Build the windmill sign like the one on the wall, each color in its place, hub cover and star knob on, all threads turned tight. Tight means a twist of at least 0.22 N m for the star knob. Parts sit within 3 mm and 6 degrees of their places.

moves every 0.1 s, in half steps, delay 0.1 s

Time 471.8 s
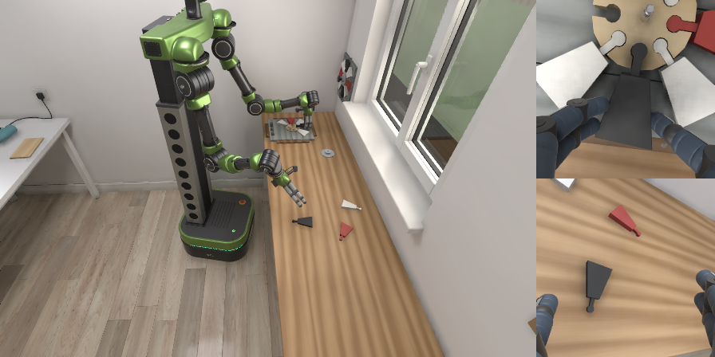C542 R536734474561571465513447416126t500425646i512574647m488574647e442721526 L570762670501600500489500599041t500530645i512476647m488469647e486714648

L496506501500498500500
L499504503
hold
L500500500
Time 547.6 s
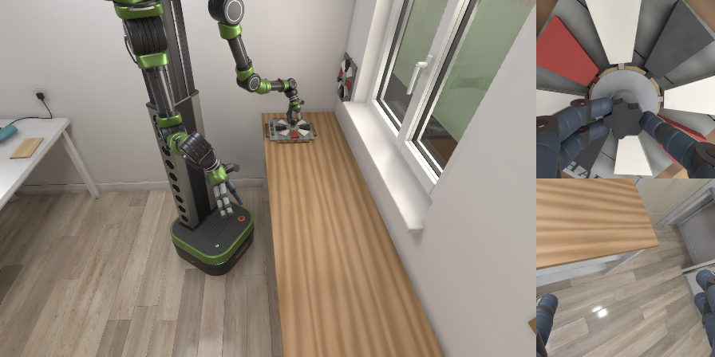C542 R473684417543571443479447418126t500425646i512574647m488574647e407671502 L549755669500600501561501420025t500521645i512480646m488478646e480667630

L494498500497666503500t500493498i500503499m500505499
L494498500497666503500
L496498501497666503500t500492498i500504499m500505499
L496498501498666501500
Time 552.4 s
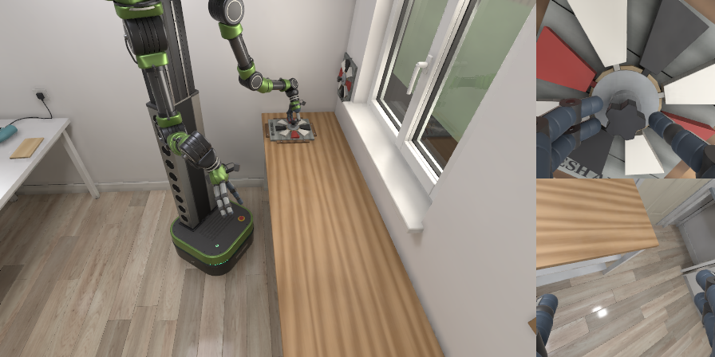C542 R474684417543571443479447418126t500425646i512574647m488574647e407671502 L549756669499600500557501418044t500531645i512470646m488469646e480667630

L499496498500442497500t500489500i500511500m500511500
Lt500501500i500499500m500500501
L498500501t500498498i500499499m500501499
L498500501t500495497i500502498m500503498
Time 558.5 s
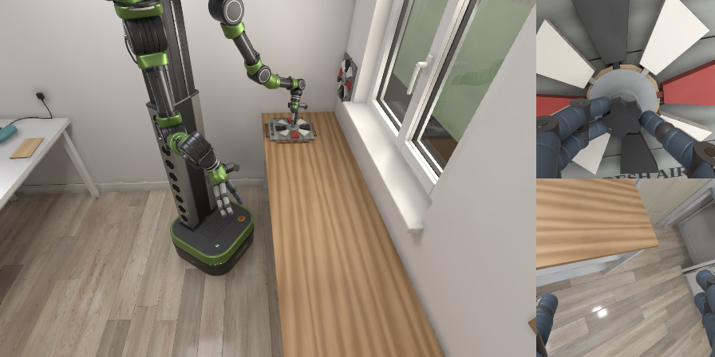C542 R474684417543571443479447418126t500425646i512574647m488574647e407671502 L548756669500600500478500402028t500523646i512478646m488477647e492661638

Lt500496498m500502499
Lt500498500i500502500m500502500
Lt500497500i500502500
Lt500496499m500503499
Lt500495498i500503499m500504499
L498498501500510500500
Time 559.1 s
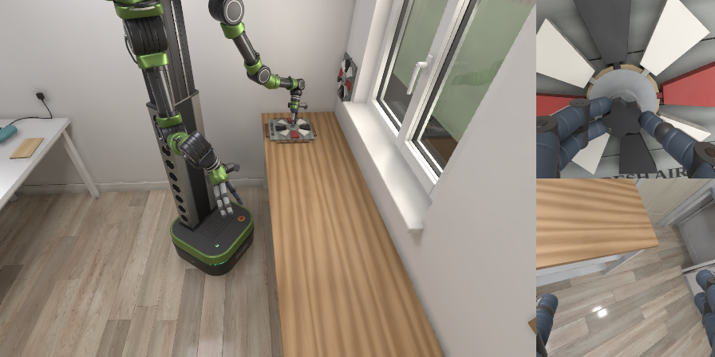C542 R474684417543571443479447418126t500425646i512574647m488574647e407671502 L548756669500600500479500402026t500521645i512478646m488477646e492661638

L498498501500526500500t500495499i500504499
L497498503500562500500
L497498503502598499500
L497498503500630500500t500494498
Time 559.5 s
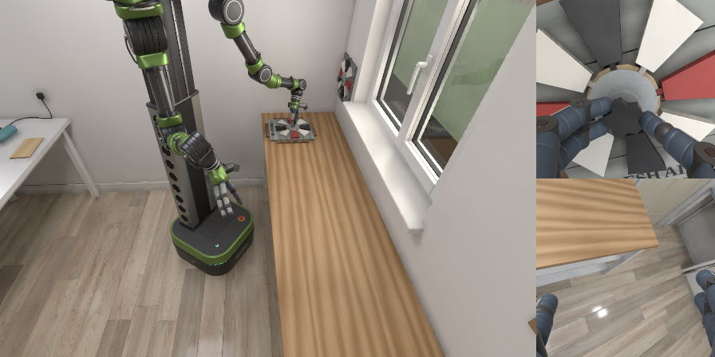C542 R474684417543571443479447418126t500425646i512574647m488574647e407671502 L548756669500600500462500407025t500521645i512480646m488478646e494660639

L497498503500650500500t500493498i500504499m500503499
L497498503501660502500t500492497m500504499
L497498503501666502500i500505499
L497498503501666502500
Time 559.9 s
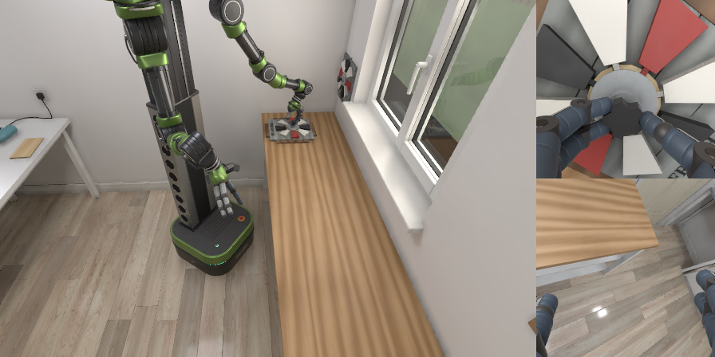C542 R474684417543571443479447418126t500425646i512574647m488574647e407671502 L548756670501600500409501460024t500520645i512480646m488479646e500658637

L498498504501668502500
L500498503501666502500
L500498503501668502500t500493498
L501498502501666502500
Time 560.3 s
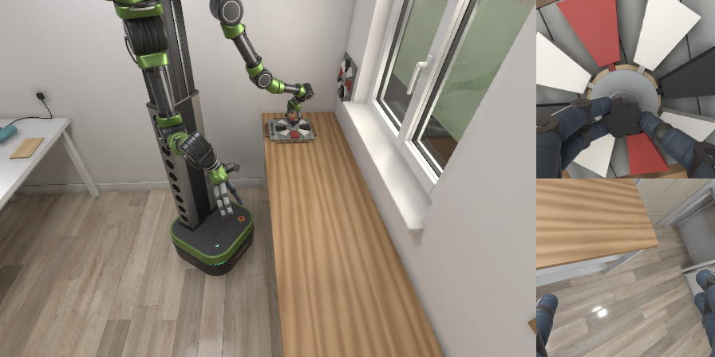C542 R474684417543571443479447418126t500425646i512574647m488574647e407671502 L548756670501600499411502545023t500520644i512480646m488479646e495663629

L500498500503666500500
L500498500503666500500
L500498500503664500500
L499500498503658500500
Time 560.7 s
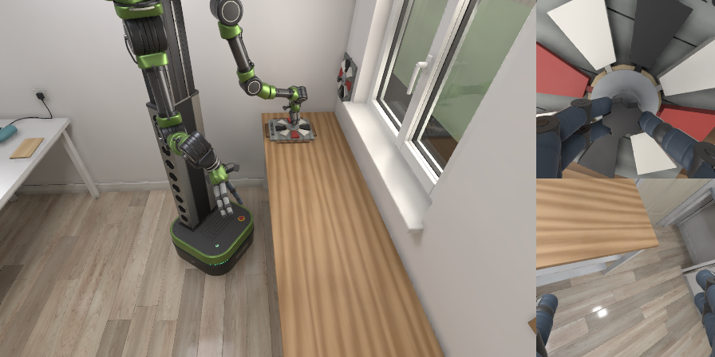C542 R474684417543571443479447418126t500425646i512574647m488574647e407671502 L549756670500600498467502594023t500520644i512480646m488479646e481669621

L499500498503646497500t500495499i500504499m500502500
L499498498502628496500t500498500i500501500m500501500
L498498501502606496500t500501500i500499500m500499500
L498498501502576496500t500502500i500497500m500498500
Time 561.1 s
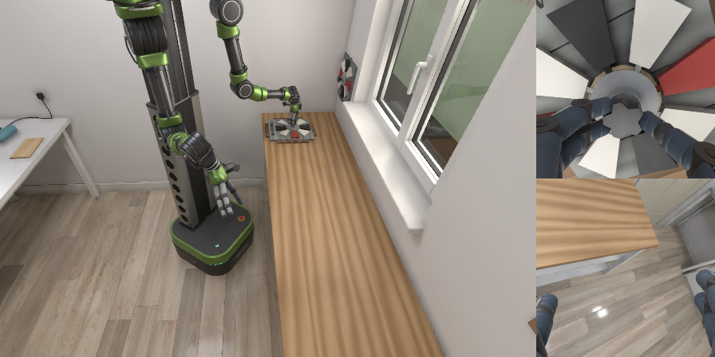C542 R474684417543571443479447418126t500425646i512574647m488574647e407671502 L549756670499600499545501589024t500521645i512480646m488479646e470671616

L498500501500550497500t500503500i500496500m500496500
L498500501500522497500t500504500i500495500m500495500
L498500501500498500500t500507500i500493500m500491500
L496500501500468500500t500506500m500491500
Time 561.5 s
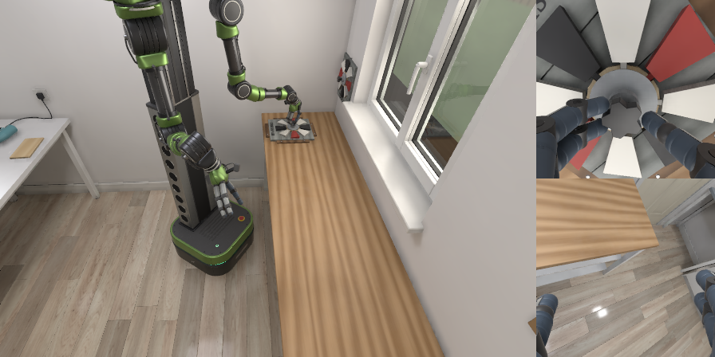C542 R474684417543571443479447418126t500425646i512574647m488574647e407671502 L549756670500600500573500568032t500525645i512475646m488475646e467672615

L496498501500440500500t500505500i500496500
L497498500500410500500m500499500
L498498501500386500500
L497498503500364500500
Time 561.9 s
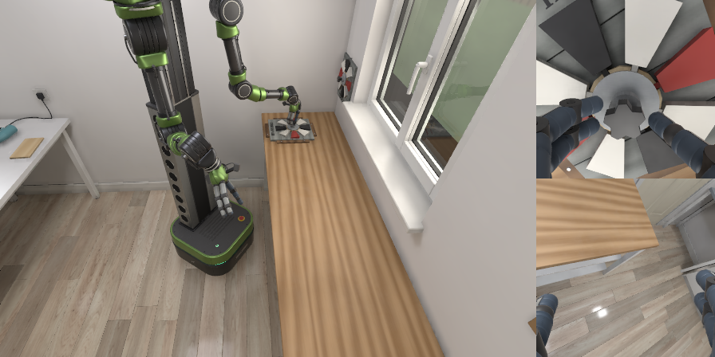C542 R473684417543571443479447418126t500425646i512574647m488574647e407671502 L549756670499600499548501588044t500531645i512471646m488468646e468672616

L498498504502348499500
L498498504503338500500
L498496504503336500500
L496496501501334502500
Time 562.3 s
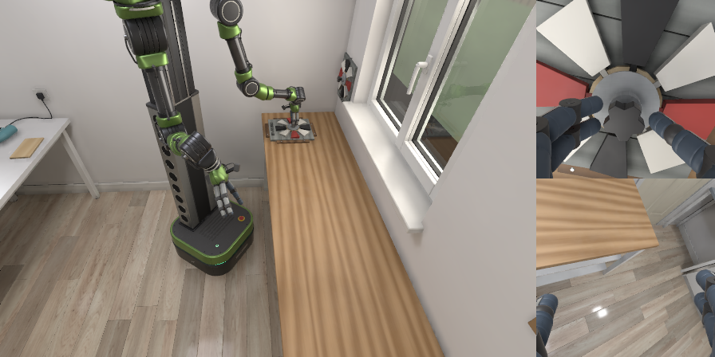C542 R474684417543571443479447418126t500425646i512574647m488574647e407671502 L548756670501600498483502598044t500531645i512470646m488469646e478670619

L494496500501334502500
L496496498500334503500
L496496498500334503500
L496496498497334503500
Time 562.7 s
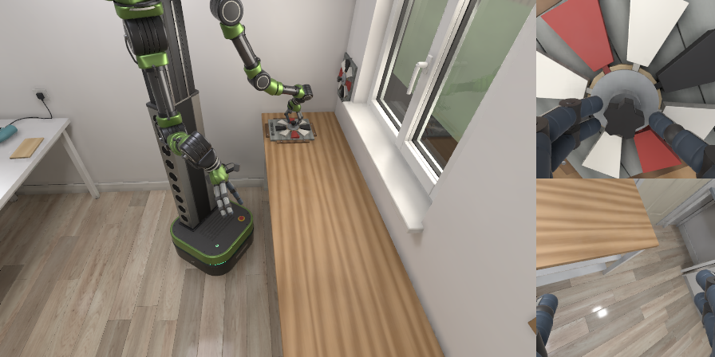C542 R474684417543571443479447418126t500425646i512574647m488574647e407671502 L548756670501600501408501540044t500531645i512470646m488469646e492664627

L495496497497334503500
L495496497497334500500
L497496497498336501500
L497498497498340501500
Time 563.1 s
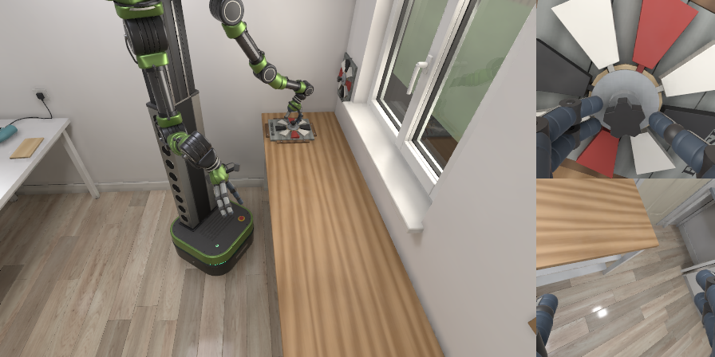C542 R474684417543571443479447418126t500425646i512574647m488574647e407671502 L548756670501600501411501454044t500531645i512470646m488469646e500658636

L499496498497352500500t500497500i500504500m500503500
L497498497497384500500t500489500i500511500m500511500
L497496497497420500500i500511500
L497498497497454500500t500490500i500510500m500511500
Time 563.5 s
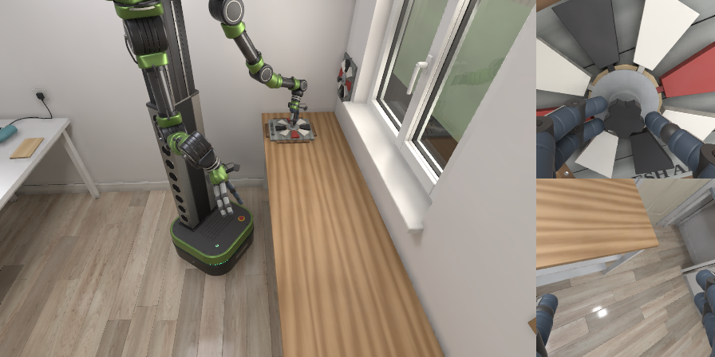C542 R474684417543571443479447418126t500425646i512574647m488574647e407671502 L548756669500600500466500406032t500525645i512477646m488475646e495660639

L499498498t500499500i500500501m500499500
Lt500498499i500502499m500502499
Lt500495498i500504498m500504498
Lt500494498i500505498m500506499
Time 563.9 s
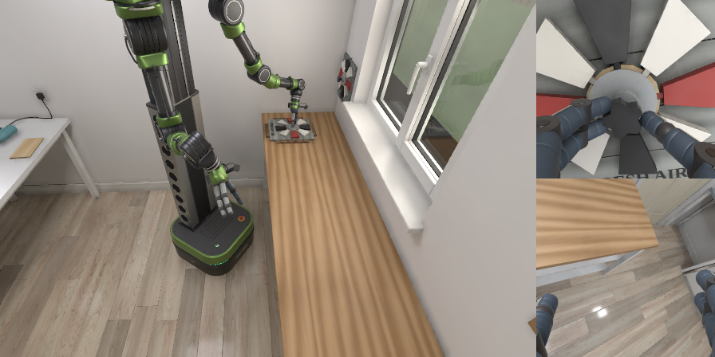C542 R474684417543571443479447418126t500425646i512574647m488574647e407671502 L548756669500600499480499402027t500522645i512479647m488477646e492661638

Lt500496499i500504499m500504499
Lt500495499i500505499m500505499
hold
Li500506498
